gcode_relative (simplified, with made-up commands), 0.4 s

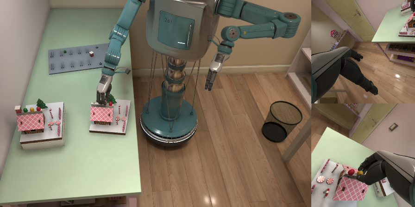R 626 -163 151, 10 2 -99, 99 -3 10, 10, tips 15 34 124, 23 58 125, 6 58 125. L 412 294 313, 0 0 -100, -100 0 0, 96, tips 15 12 123, 21 -106 124, 4 -106 125. Base. Camera 1407 399 1162, -64 -24 -73, -40 91 6

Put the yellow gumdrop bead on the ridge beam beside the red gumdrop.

T1 G91 G1 X-0.2 Y-0.1 Z-2.7 A0.0 B0.0 C0.0 S0.0
